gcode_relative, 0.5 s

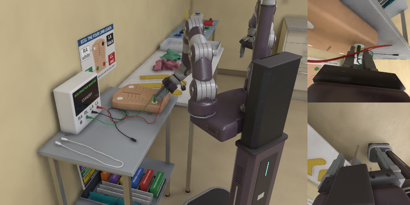R 340 -452 210, 9 -9 -99, -98 -16 -8, 94. L 422 187 82, 26 65 -71, -93 37 0, 26. Base. Camera -763 977 805, 74 -48 -47, -54 -84 -1

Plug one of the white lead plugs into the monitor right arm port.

T1 G91 G1 X-0.5 Y-0.5 Z-0.1
T2 G91 G1 X-27.3 Y-3.7 Z73.9 A-6.8 B-6.4 C8.8 S26.0
